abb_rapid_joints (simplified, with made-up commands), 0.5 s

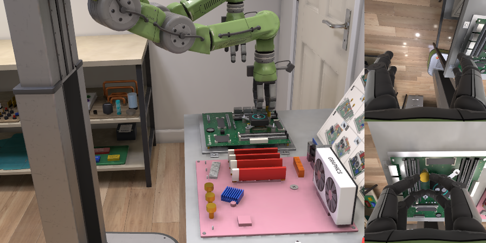R joints -34 20 30 42 145 110 -97, 515 92 68, 2 1 -100, 9 -100 -1, 16, tips 18 -17 146, 18 16 146, -18 6 143, -18 -6 143. L joints 24 -15 58 73 65 -154 139, 435 356 169, 0 0 -100, 13 -99 0, 126, tips 18 74 147, 18 -74 147, -18 -74 147, -18 74 147. Torso joints 787. Base. Camera 368 -1186 588, -8 91 -41, 100 7 -4
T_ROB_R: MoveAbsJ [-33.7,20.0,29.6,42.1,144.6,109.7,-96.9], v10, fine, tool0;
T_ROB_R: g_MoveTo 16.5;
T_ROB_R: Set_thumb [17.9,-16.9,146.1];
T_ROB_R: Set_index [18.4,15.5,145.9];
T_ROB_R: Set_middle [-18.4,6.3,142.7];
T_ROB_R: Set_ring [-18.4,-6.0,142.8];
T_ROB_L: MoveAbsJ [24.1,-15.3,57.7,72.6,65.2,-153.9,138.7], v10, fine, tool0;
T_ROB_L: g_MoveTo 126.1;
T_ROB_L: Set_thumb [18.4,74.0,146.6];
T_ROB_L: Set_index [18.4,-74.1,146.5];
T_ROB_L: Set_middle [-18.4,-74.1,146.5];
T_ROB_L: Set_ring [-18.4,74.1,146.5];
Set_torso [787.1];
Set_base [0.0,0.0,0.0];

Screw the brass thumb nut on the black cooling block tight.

T_ROB_R: MoveAbsJ [-35.1,26.7,20.1,44.6,144.4,108.2,-27.0], v80, fine, tool0;
T_ROB_R: g_MoveTo 2.1;
T_ROB_R: Set_thumb [18.4,-11.3,144.3];
T_ROB_R: Set_index [18.4,7.5,143.1];
T_ROB_R: Set_middle [-18.4,7.7,143.0];
T_ROB_R: Set_ring [-18.4,-7.2,143.2];
T_ROB_L: MoveAbsJ [24.0,-15.3,57.6,72.5,65.1,-153.9,138.7], v10, fine, tool0;
Set_base [0.0,0.1,0.0];
